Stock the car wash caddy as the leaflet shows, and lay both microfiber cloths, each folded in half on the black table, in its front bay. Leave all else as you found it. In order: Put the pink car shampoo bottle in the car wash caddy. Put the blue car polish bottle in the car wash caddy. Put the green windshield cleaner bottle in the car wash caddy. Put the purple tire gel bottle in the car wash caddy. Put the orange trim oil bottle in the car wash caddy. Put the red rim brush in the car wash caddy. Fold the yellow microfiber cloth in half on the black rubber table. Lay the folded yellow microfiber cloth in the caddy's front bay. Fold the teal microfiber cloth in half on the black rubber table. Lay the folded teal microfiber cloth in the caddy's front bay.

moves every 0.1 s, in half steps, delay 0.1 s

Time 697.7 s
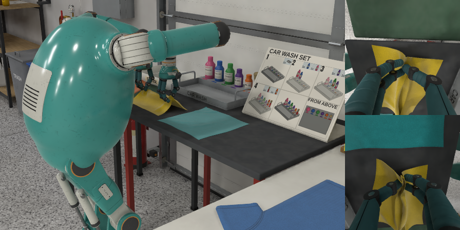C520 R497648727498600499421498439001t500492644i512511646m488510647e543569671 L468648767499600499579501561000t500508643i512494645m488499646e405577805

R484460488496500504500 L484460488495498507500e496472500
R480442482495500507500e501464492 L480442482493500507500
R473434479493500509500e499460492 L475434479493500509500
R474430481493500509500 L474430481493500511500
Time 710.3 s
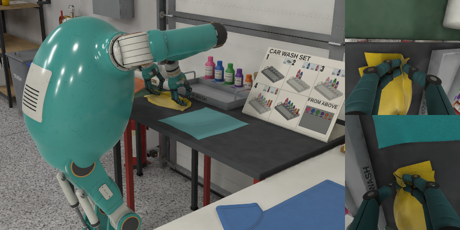C520 R514657741529593523426537443000t500490644i512508645m488506645e541571675 L484657780530593523573462557001t500509644i512490646m488492645e405583804

hold
R504494502t500506498 L500498500
R506488503t500500499i500502500m500503500 L500496500t500501499i500498500m500498500
R507488505t500488501i500513501m500514501 L500494500t500513501i500489501m500487501
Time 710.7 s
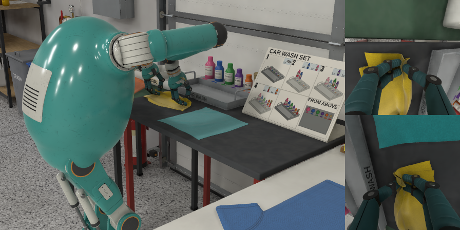C520 R515655741529593523426537443000t500490645i512508646m488507646e541570675 L484656780530593523573462557001t500509644i512489646m488492645e405583804

R507492505t500480501i500520501m500521501 L500494500t500520501i500482501m500480501
R507492505t500481501i500519501m500519501 L500494500t500519502i500484501m500481501
R504492504t500489500 L500494500
R504492504i500505500 L500494500t500505500m500495500
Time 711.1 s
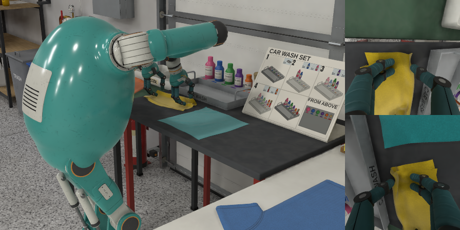C520 R516654742529593523426537443039t500471646i512527647m488527647e541569674 L484655780530593523573462557039t500529646i512473647m488473647e405583805

R507492505 L500494500
R507492505m500501500 L500494500
R507490505 L502492500
R504480504 L504478502
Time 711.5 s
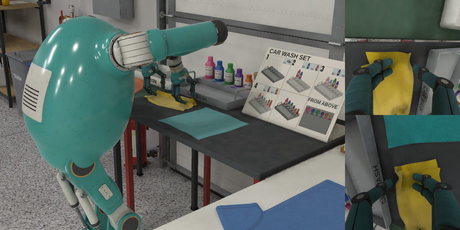C520 R517652743529593523427537443042t500470645i512529647m488529647e541568674 L484653780530593523573462557042t500530645i512471647m488471647e404582805

R502470502498500500500 L504464504500500502500
R502472502493500509500 L505468505495500509500
R502482502486500518500 L507478507488500516500
R504488502481500524500 L511484509482500522500
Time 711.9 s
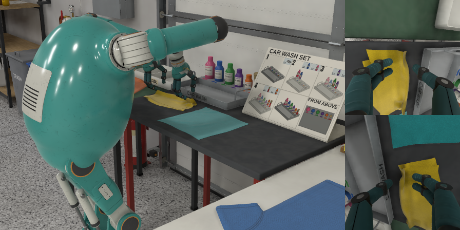C520 R518646744523596518424529442042t500470645i512529647m488529647e542565673 L485647781524595519575469559042t500530645i512471647m488471647e406578805

R502488502479500527500 L511484509479500527500e536482498
R502488502481500524500e499504506 L511484507479500527500
R500488500482500522500e495502509 L511484507481500524500
R500486502488500518500 L509486507486500518500
